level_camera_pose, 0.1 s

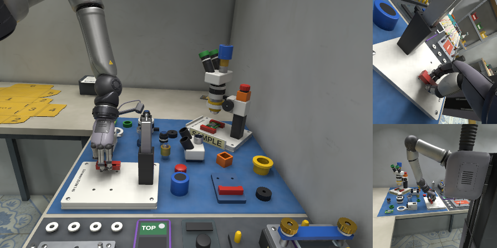R -178 368 529, -2 100 -1, 7 0 -100, 14, tips 13 26 104, 20 53 105, 6 53 105, -9 36 47. Base. Camera 413, 3 42 91, 100 -7 0
R456592382498600499507500400014t500500500i500500500m500500500r500500500 B500500500

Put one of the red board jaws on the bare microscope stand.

R456594382498600499507500400000t502512496i499495499m500494498
